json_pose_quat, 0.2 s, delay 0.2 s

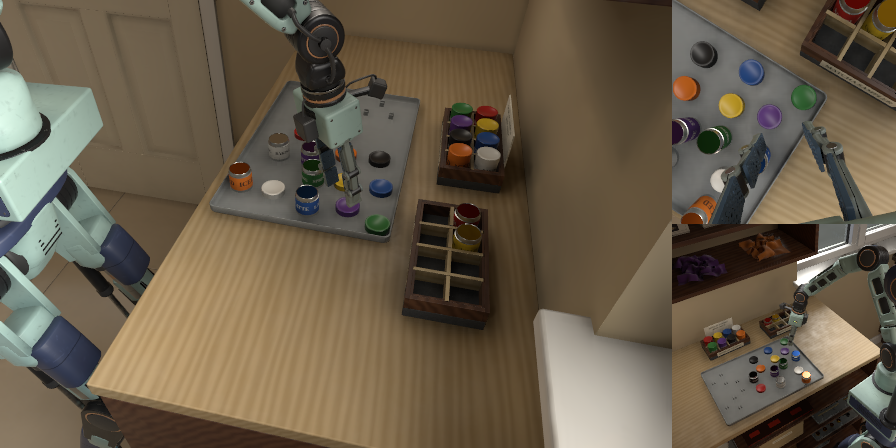R 556 82 93, 15 11 -98, 65 -76 2, 56. Base. Camera 613 -589 637, -7 72 -69, 99 12 3
{"arm": {"position": [0.556, 0.082, 0.093], "rotation": [0.025, -0.934, -0.345, -0.092], "gripper": 0.056}, "base": [0.000, 0.000, 0.000]}

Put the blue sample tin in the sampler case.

{"arm": {"position": [0.487, 0.102, 0.080], "rotation": [0.028, -0.934, -0.347, -0.086]}}
